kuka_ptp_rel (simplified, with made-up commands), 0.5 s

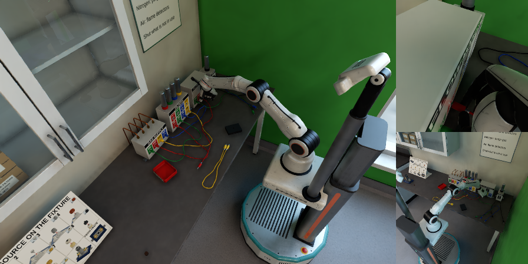R joints 16 56 58 -42 53 85, 844 -279 869, 35 20 -92, -1 -98 -22, 0, tips 21 55 151, 25 82 157, 9 64 90, -14 60 80, -31 60 72. Torso joints 507. Base. Camera 70 903 2049, 39 -55 -73, -86 -51 -7

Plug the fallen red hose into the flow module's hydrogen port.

PTP_REL {A1 0.26, A2 -0.10, A3 -0.03, A4 0.31, A5 0.22, A6 -0.87}
GRIP(0.4)
SET_thumb({thumb_x -2.2, thumb_y -7.4, thumb_z 6.1})
SET_index({index_x -2.1, index_y 6.5, index_z 7.1})
SET_middle({middle_x 0.0, middle_y -0.1, middle_z -1.0})
SET_base({forward 0.2, left 0.0, turn_left 0.04})
